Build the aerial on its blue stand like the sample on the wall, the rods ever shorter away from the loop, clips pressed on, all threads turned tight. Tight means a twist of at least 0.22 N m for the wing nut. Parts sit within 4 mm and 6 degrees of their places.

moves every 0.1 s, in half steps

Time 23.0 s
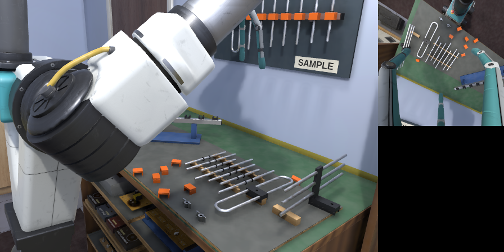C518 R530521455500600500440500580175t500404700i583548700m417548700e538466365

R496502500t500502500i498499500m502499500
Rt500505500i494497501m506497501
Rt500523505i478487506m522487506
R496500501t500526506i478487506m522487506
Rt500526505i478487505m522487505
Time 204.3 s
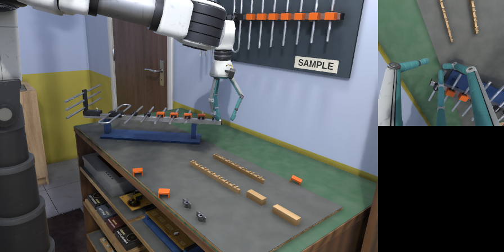C518 R532579514501600500403501523031t500457700i509506700m491506700e505500427

R577532405500516500500
R577534405500514500500
R577534405500514500500
R577536405500514500500
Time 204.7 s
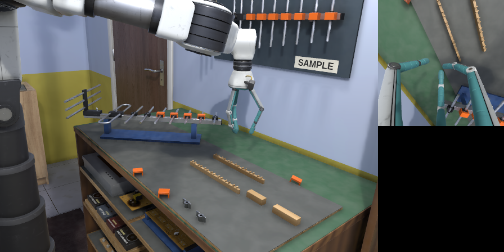C518 R546585497500600500405500532031t500457700i509506700m491506700e507501415

R579536405500514500500
R577536405500514500500
R577538405500514500500e502502467
R577536405499516498500
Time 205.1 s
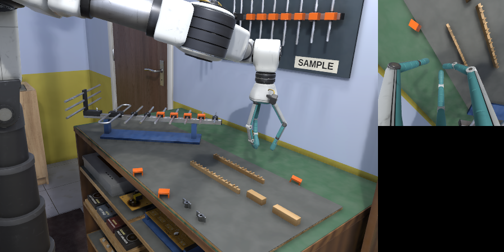C518 R561592480500600500409500541031t500457700i509506700m491506700e507503406

R577534407499516498500
R576534408499514498500
R571534414500512500500
R558528428500510500500
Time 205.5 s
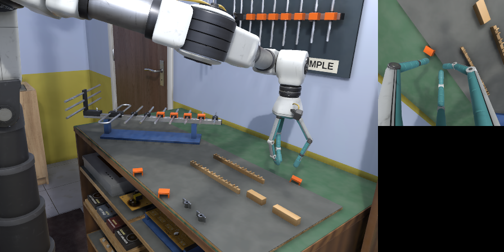C518 R575598463499600500413500548031t500457700i509506700m491506700e507504403

R543520446499508498500
R522510470499506498500
hold
hold
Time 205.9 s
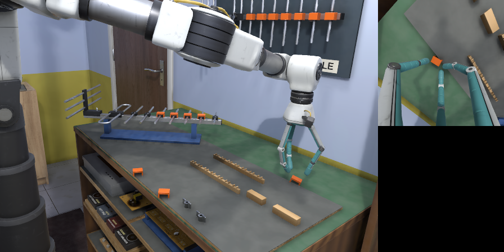C518 R579600458500600500414500551031t500457700i509506700m491506700e507505404

hold
hold
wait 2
R500504500494498507500
R505510502488498513500
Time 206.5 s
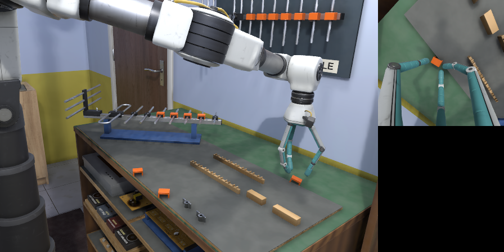C518 R579600457498600498414499551031t500457700i509506700m491506700e507505406

R500514504488498518500
R493510505490498513500e474494652
R489502500
hold
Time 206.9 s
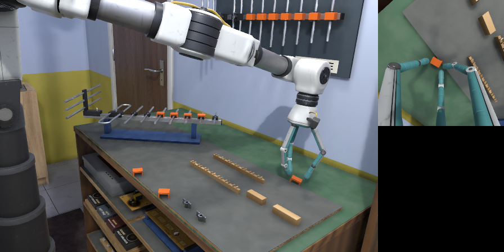C518 R580602458490599493414495550031t500457700i509506700m491506700e503505429

hold
hold
hold
hold
hold
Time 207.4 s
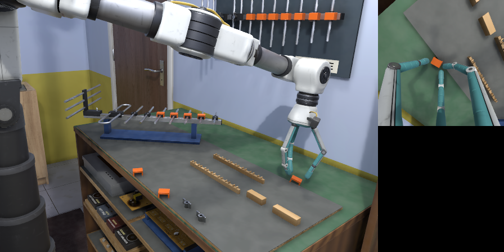C518 R580602458490599493414495550031t500457700i509506700m491506700e503504430

Rt500509500i493496498m507496498
Rt500516500
hold
hold
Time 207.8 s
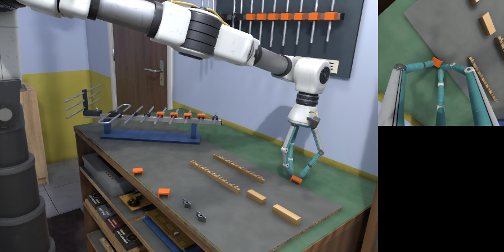C518 R580602458491599493414495550014t500471700i505503699m495503699e503505430

hold
Ri498499499
hold
Rm502499499
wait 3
Rt500485500i504503501m496504501
hold
hold
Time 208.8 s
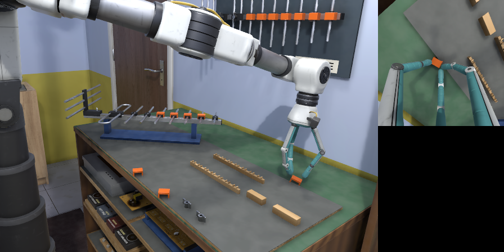C518 R580602458490599493414495550025t500461700i508504699m492505699e503505430

hold
Rt500499500
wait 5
R490496497e493502531
hold
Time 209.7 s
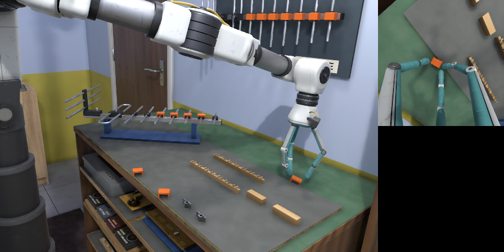C518 R580602458490599493414495550029t500458700i509505699m491506699e503505431

hold
hold
hold
hold
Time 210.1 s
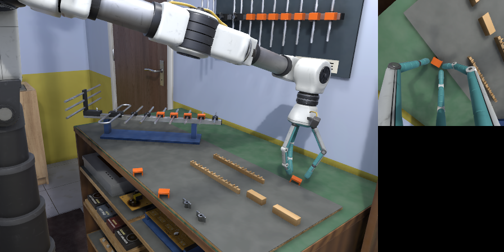C518 R580602458490599493414495550029t500458700i509505699m491506699e502505434

hold
R486498497498500501500
hold
hold
hold
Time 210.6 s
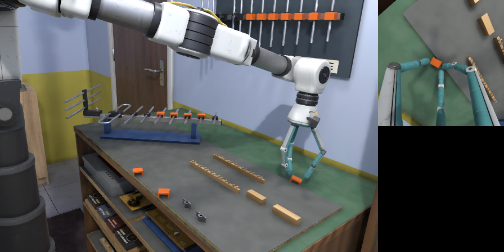C518 R580602458490599492414495550029t500458700i509505699m491506699e502505434

hold
hold
Rt500515500i494497498m506496498
hold
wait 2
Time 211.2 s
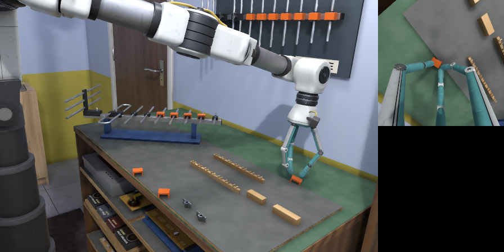C518 R580602458490599492414495550014t500471700i505502698m495502698e502505434

Rt500501500
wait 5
Rt500484500i504503501m496503501
hold
Rt500488500
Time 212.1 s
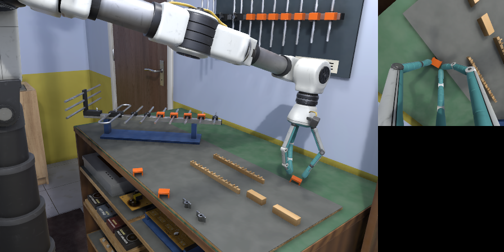C518 R580602458490599492414495550025t500460700i508504699m492504699e502505434

hold
hold
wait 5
R488496496e496502523
Re493502526
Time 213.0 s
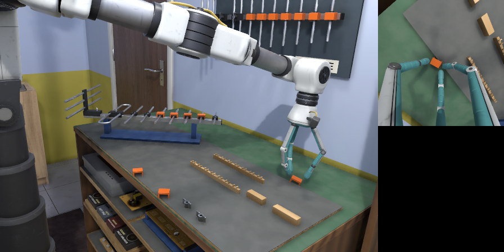C518 R579602458490599492414495550029t500458700i509505699m491505699e501505435

hold
hold
R490496495500500500500
hold
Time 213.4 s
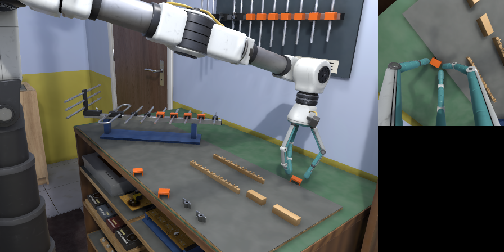C518 R579602458490599492414495550029t500458700i509505699m491505699e500505439

hold
hold
hold
R499500498502500495500e527498433
R499502496505502491500e541492370
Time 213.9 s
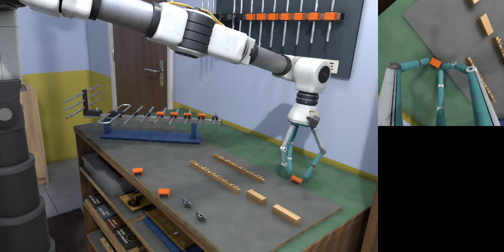C518 R580602458490599492414495550029t500458700i509505699m491505699e501505436

R485502489507504491500
R475502486509504490500
R477500492509504490500
R487504499509504490500
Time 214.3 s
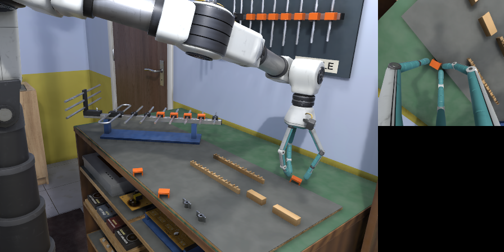C518 R578602456496600496415499552029t500458700i509505699m491505699e507502409

R490514502508504493500
R492520501
R493516498
R496506501502500499500
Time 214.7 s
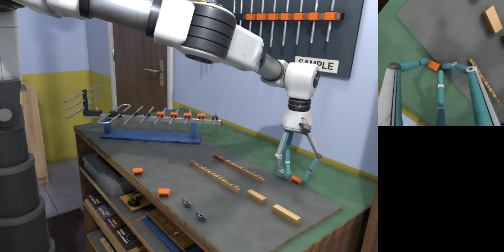C518 R578605457499600499416500553029t500458700i509505699m491505699e507503404

hold
R496500500
hold
Rt500516500i494497499m506497499
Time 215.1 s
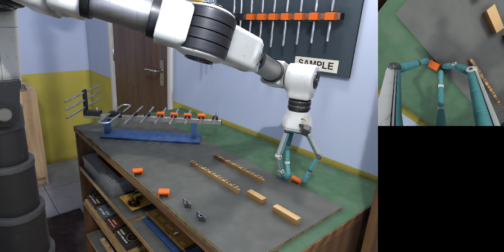C518 R578605457500600500415500553029t500458700i509505699m491505699e507504404

hold
hold
Rt500510499i496497499m505497498
Rt500511498m504497498
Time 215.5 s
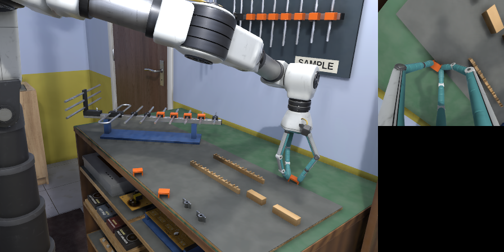C518 R578605457500600500415500553016t500471700i505504699m494504699e507503404

Rt500513498i497498499m503497499
Rt500515497
Rt500515496i495494497m504495498
Rt500515495i494490496m507491496
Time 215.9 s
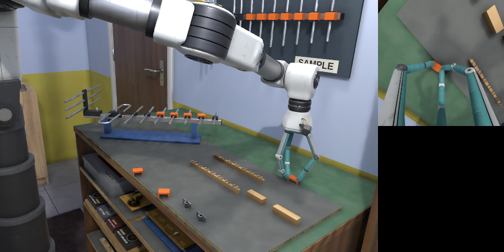C518 R578605457500600500415500553016t500473700i505506699m494506700e507503404

Ri492486494m509487494
Rt500515495i490483493m512483492
Ri488480491m514480491
Rt500518495i487479490m514480490
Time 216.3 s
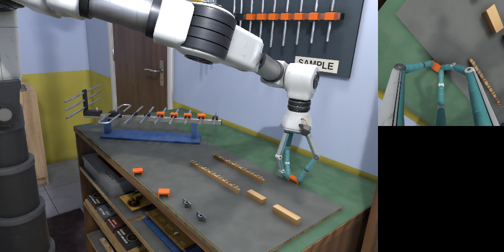C518 R578605457500600500415500553015t500471700i505503698m495504699e507504404

hold
Rt500486500i506505500m494505500
Rt500483500i509509501m490509501
Rt500482500i511512502m489512502
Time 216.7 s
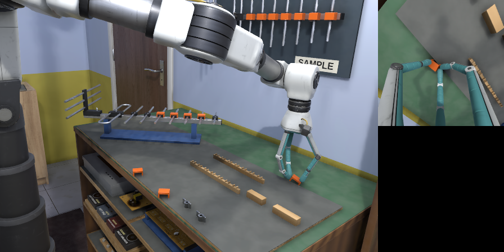C518 R578605457500600500415500553027t500459700i508503697m492504698e507504404

Rt500489499i503504501m497504501
Rt500502500i498498501m503498501
Rt500507500i496496500m504496500
Rt500508501i497497501
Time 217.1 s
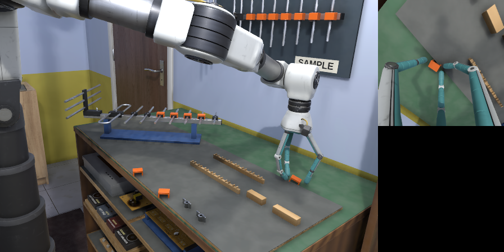C518 R578605457500600500415500553036t500453699i511507699m489507699e507504404

Rm501498500
Rt500502500
hold
hold
R498484501
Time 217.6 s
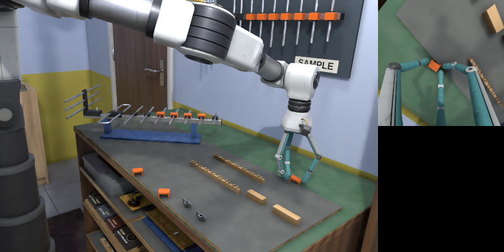C518 R578605457500600500415500553030t500458700i509505700m490505699e507504404

R500468500
R503460501
R500466500
R498480501
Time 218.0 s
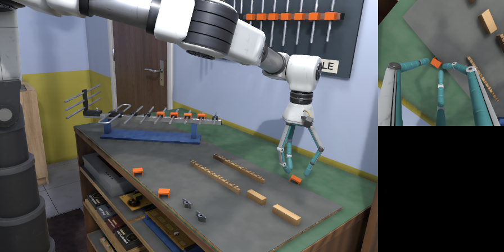C518 R579599457500600500415500553030t500458700i509505700m490505699e508501403

hold
hold
R496498500
R496498500
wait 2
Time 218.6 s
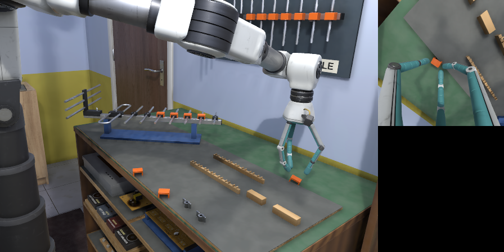C518 R579599457500600500415500553030t500458700i509505700m490505699e508501402

hold
R494500502 B500499500
R493500505 B500498500
R492500507 B500496500
R490500508 B500494500
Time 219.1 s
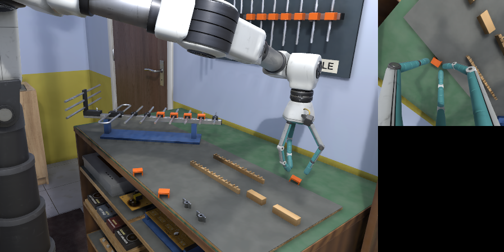C518 R579598457500600500415500553030t500458700i509505700m490505699e508501402

R487500511 B500493500
R486500514 B500492500
R483500517 B499491500
R480500521 B499489500
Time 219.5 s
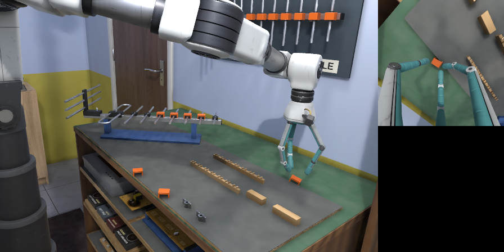C518 R579599457500600500415500553030t500458700i509505700m490505699e510501399

R478500521 B500488500
R479500523 B500487500
R479500528 B499486500
R475498529 B499485500
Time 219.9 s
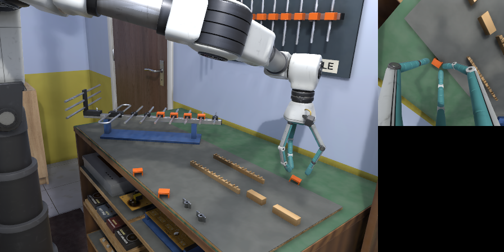C518 R579599456500600500416500553030t500458700i509505700m490505699e514501395

R473498530 B500485499
R474500532 B500485499
R474502532 B499484500
R472500533 B499483500
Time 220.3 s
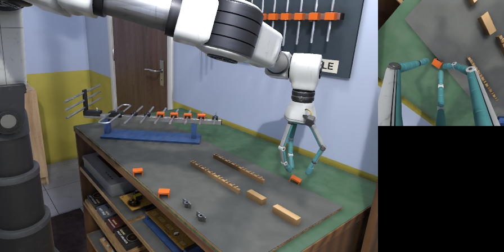C518 R579599456500600500416500554030t500458700i509505700m490505699e517502391

R471500531 B500483500
R475500529 B500484500
R476502531 B499484500
R476502531 B499484500
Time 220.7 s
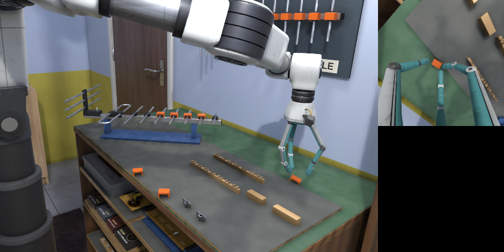C518 R579599456500600500416500554030t500458700i509505700m490505699e521502387

R474500532 B500485500
R473498530 B500486500
R475498529 B499486499
R478498526 B499487499
